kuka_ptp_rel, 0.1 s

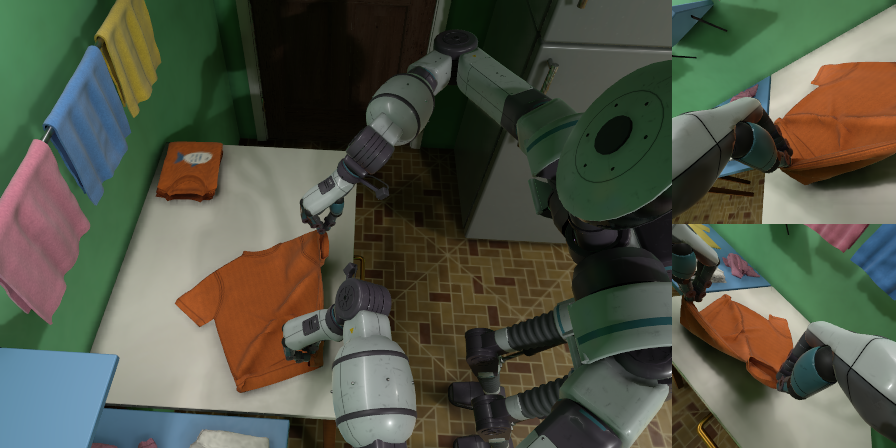R joints 97 68 -72 133 -125 68 -130, 606 -209 947, 1 0 -100, 95 32 1, 0, tips 19 48 154, 27 61 154, 6 61 155. L joints 98 43 -82 128 38 -98 93, 626 88 884, -1 1 -100, -97 -24 1, 0, tips 20 -50 154, 29 -61 154, 5 -63 156. Torso joints 415. Base. Camera 559 520 1963, 1 -59 -81, -100 -4 1

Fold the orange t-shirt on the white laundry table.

R: PTP_REL {A1 0.11, A2 0.06, A3 0.10, A4 -0.04, A5 0.23, A6 0.03, A7 -0.14}
L: PTP_REL {A1 0.07, A2 0.03, A3 0.09, A4 -0.03, A5 0.11, A6 -0.01, A7 -0.09}
